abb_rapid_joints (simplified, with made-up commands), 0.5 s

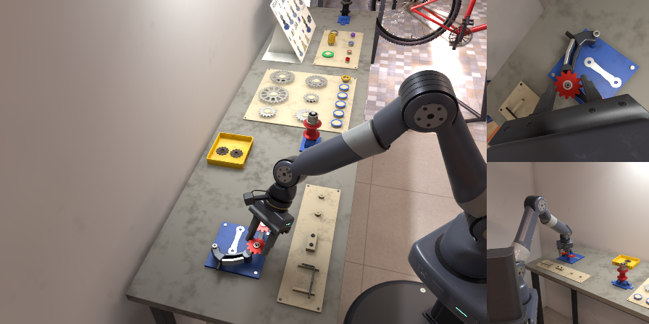R joints 40 41 85 36 39 106, 529 -291 64, 49 7 -87, 15 -99 0, 51. Torso joints 512. Base. Camera 838 255 929, -34 -66 -67, -87 49 -4
MoveAbsJ [40.5,41.4,84.5,35.7,39.4,105.7], v10, fine, tool0;
g_MoveTo 51.0;
Set_torso [512.5];
Set_base [0.0,0.0,0.0];

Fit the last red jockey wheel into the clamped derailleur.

MoveAbsJ [40.5,41.9,84.5,36.2,39.0,105.2], v10, fine, tool0;
g_MoveTo 47.9;
Set_base [-0.1,-0.2,0.0];
